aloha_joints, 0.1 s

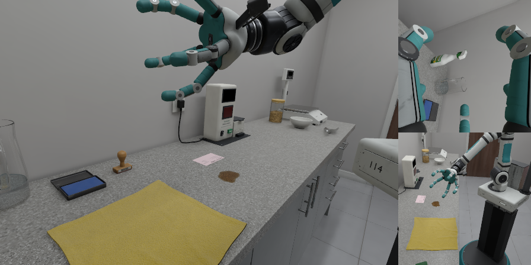R joints 32 -5 141 110 57 -65, 558 -79 396, 91 36 -19, 40 -87 28, 142, tips 0 -79 147, 75 -25 147, 46 64 147, -46 64 147, -75 -25 147. Torso joints 797. Camera 521 292 359, -8 -96 -27, -100 7 5
[0.564, -0.085, 2.460, 1.913, 0.999, -1.133, 0.90, 0.000, -0.079, 0.147, 0.075, -0.025, 0.147, 0.046, 0.064, 0.147, -0.046, 0.064, 0.147, -0.075, -0.025, 0.147, 0.797]

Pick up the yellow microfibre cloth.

[0.571, -0.113, 2.443, 1.814, 0.871, -0.952, 0.70, 0.000, -0.065, 0.149, 0.051, -0.017, 0.149, 0.032, 0.044, 0.149, -0.032, 0.044, 0.149, -0.051, -0.017, 0.149, 0.797]
